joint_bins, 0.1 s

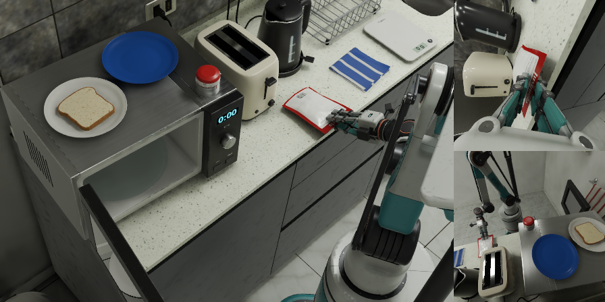R joints 106 18 165 63 70 10, 115 -453 39, 70 -57 -43, -34 27 -90, 14. Torso joints 7. Camera 484 837 1474, -2 -62 -78, -100 -4 6

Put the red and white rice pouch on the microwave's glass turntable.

128 128 128 128 128 128 0 128
